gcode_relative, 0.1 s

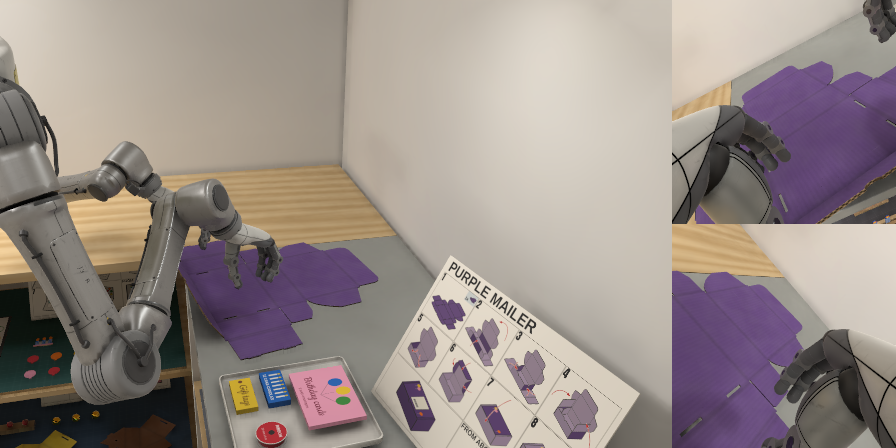R 494 -155 131, 0 0 -100, 98 19 0, 44, tips 14 21 134, 25 81 135, 7 81 135, -11 82 131. L 441 97 104, -3 -16 -99, -98 21 0, 68, tips 12 -8 134, 25 -93 135, 6 -93 135, -11 -95 131. Base. Camera 5 -1250 817, 49 76 -43, 85 -52 3

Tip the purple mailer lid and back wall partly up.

T1 G91 G1 X0.0 Y0.0 Z0.0 A0.0 B0.0 C0.0 S44.0
T2 G91 G1 X-0.8 Y-0.5 Z0.5 A0.0 B0.0 C0.0 S68.7
